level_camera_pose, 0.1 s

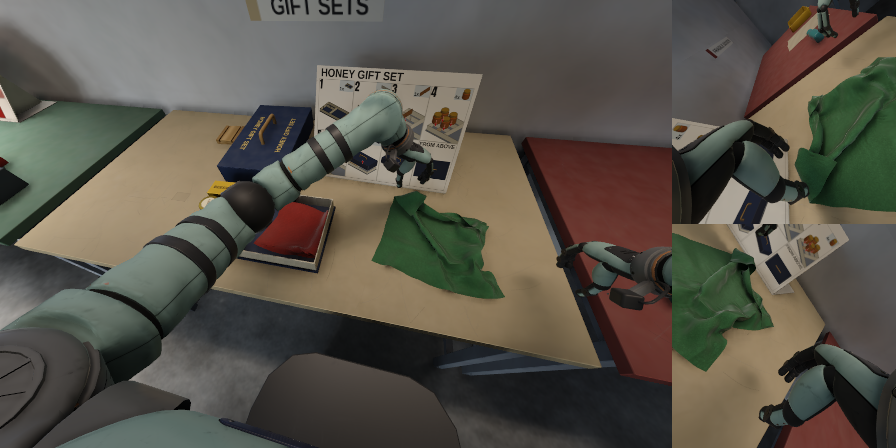R 425 415 161, 8 99 -9, 11 8 99, 44, tips 12 11 105, 18 67 105, 4 67 105. L 168 394 402, 0 100 0, -97 0 -23, 45, tips 13 -11 105, 17 -68 105, 3 -68 105. Base. Camera 512, -3 81 58, 100 4 0
R606604290508599491511508599044t500500500i500500500m500500500 L542599351500600500403500477045t500500500i500500500m500500500 B500500500

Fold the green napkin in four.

R593604295503600496503504600044t500499500m500501500 Li501500500
